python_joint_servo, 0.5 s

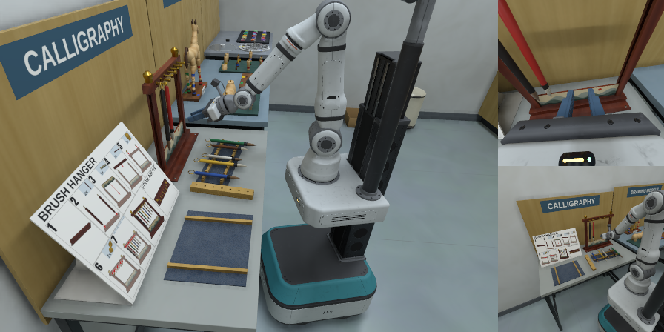R joints 15 1 141 9 -27 -8, 538 -149 174, 85 -31 -43, -33 -94 3, 26. Torso joints 328. Base. Camera 507 957 687, -14 -82 -56, -99 16 2
arm.servo_j([0.270, 0.010, 2.468, 0.164, -0.468, -0.145])
arm.gripper.move(0.026)
torso.move(0.328)
base.move(0.000, 0.000, 0.000)

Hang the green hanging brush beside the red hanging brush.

arm.servo_j([0.392, 0.054, 2.373, 0.127, -0.040, -0.181])
